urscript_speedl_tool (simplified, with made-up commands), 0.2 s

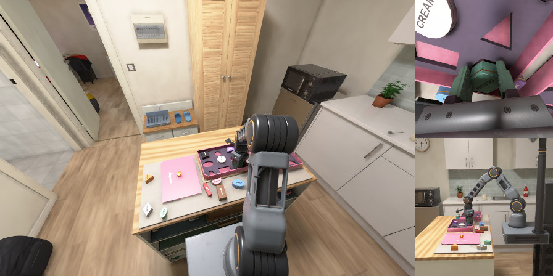R 177 635 505, 0 100 -1, 70 0 72, 41. Base. Camera 1581, 0 66 75, 100 0 0

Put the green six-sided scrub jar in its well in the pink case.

speedl(in_tool([0.000, 0.001, 0.051, 0.00, 0.00, 0.00]), a=5)
rq_move(171)
set_base([0.000, 0.000, 0.00])
